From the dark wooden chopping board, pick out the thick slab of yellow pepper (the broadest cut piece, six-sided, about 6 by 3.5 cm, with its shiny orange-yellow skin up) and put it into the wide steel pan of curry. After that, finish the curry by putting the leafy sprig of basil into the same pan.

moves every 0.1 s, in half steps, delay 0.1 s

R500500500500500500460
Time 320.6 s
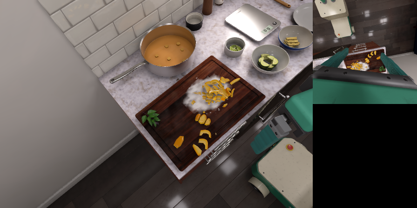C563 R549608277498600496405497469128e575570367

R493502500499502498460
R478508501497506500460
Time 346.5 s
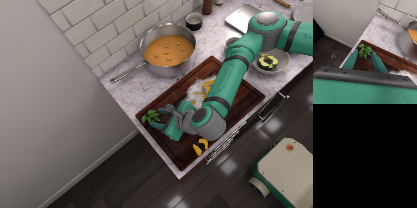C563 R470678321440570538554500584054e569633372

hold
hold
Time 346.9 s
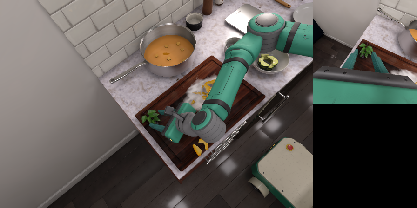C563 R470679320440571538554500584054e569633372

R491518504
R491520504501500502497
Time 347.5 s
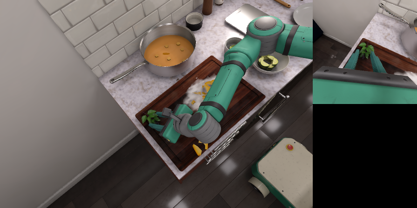C563 R468685322440571538554500584045e569636372

hold
R500500500500500500497
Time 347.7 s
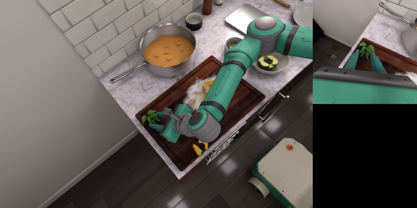C563 R468685322440571538554500584045e570637372

R500500500500500500496
hold
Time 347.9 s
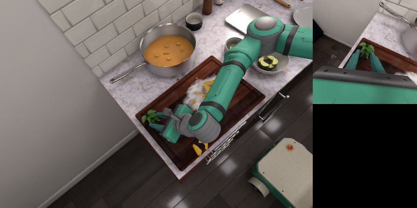C563 R468685322440571538554500584042e570637372

R500500500500500500497
hold
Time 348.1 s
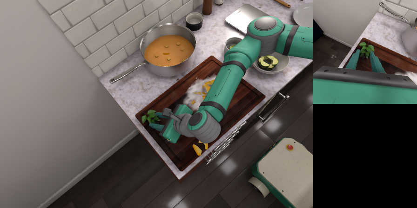C563 R468685321440571538554500584038e569637372

R500498500500500500497
hold
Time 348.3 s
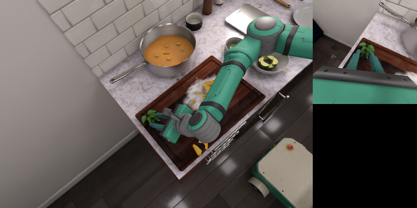C563 R468685322440571538554500584038e570637372

R500500500500500500497
hold
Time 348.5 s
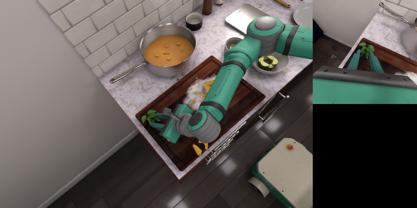C563 R468685321440571538554500584035e569637372

R500500500500500500497
hold
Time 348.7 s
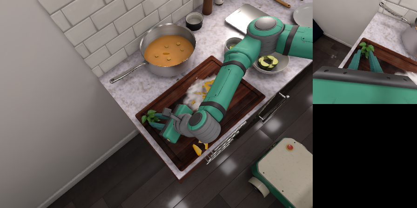C563 R468685322440571538554500584029e569637371

R500500500500500500497
hold
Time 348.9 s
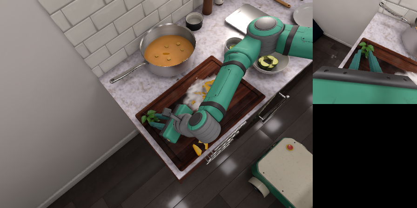C563 R468685321440571538554500584029e569637371

hold
R500500500500500500496
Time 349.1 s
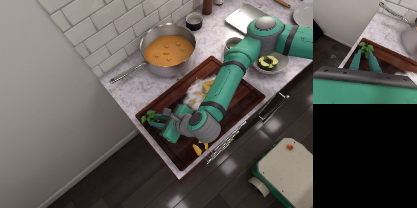C563 R468685321440571538554500584028e569637371

R500500500500500500509
hold
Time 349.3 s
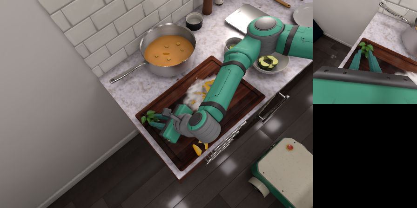C563 R468685321440571538554500584028e569637371

hold
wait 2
R500484503
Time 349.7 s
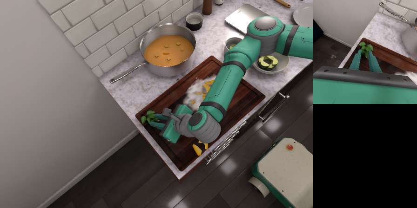C563 R468685321440571538554500584028e569637371

R500466507
R505446524500500500497
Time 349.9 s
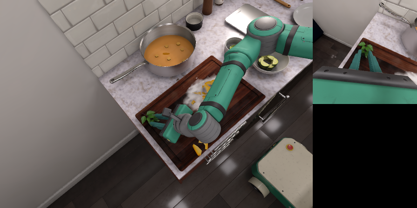C563 R468684322440571538554500584027e569636372

R511434542
R517438567
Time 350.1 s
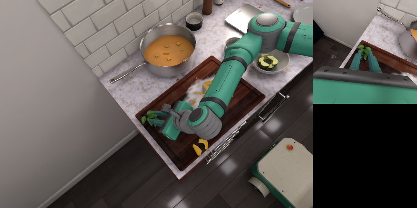C563 R468679324440570538554500584025e570633374

R519448583499500498497
R519458593
